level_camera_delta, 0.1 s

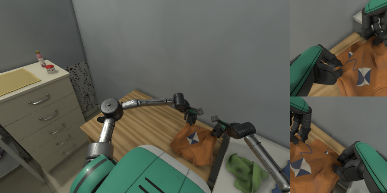R 389 617 451, -19 98 8, 45 1 89, 0, tips 19 44 122, 19 60 126, 4 54 125, -13 50 122, -28 52 109. L 284 617 522, 11 98 -19, -75 -4 -66, 0, tips 15 -46 122, 20 -58 127, 3 -56 126, -13 -48 121, -28 -50 109. Base. Camera 812, 2 63 78, 100 -3 0

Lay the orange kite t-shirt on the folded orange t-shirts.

R507510510498500501500t500528484i502477491m501491495r500500500l500500500 L508510509499499501500t505472484i500524489m501511495r500500500l500500500 B500500500
